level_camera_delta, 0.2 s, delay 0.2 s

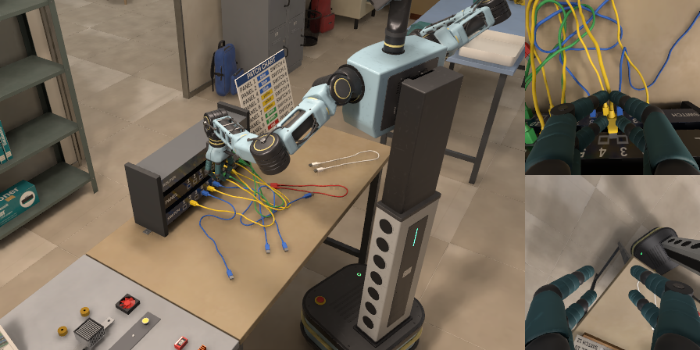R 596 989 1951, 0 100 0, 4 0 -100, 44, tips 19 -30 131, 19 30 131, -19 30 131, -19 -30 131. L -145 1065 1459, 1 100 1, -59 1 -81, 0, tips 19 3 131, 19 -12 131, -19 -12 130, -19 11 130. Base. Camera 1219, 0 59 81, 100 0 0

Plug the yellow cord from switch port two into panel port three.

R500500500500500500501i500501500r500500500 L478516497499500501501t500470477i500544465m500541468r500459467 B500500500
